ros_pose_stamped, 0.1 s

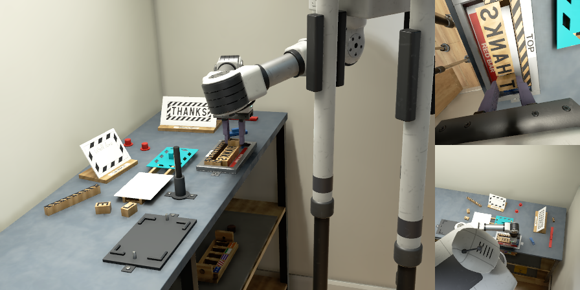R 519 155 41, -1 0 -100, 78 63 0, 35. Base. Camera -885 1020 681, 81 -46 -37, -52 -85 -6
pose: {position: {x: 0.5188, y: 0.1553, z: 0.0412}, orientation: {x: -0.430, y: -0.903, z: 0.001, w: 0.003}}
gripper: {position: 0.0348}
base: {forward: 0.0000, left: 0.0000, turn_left: 0.000}

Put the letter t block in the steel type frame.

pose: {position: {x: 0.5182, y: 0.1567, z: 0.0350}, orientation: {x: -0.429, y: -0.903, z: 0.001, w: 0.004}}
gripper: {position: 0.0228}
base: {forward: -0.0002, left: 0.0000, turn_left: 0.000}
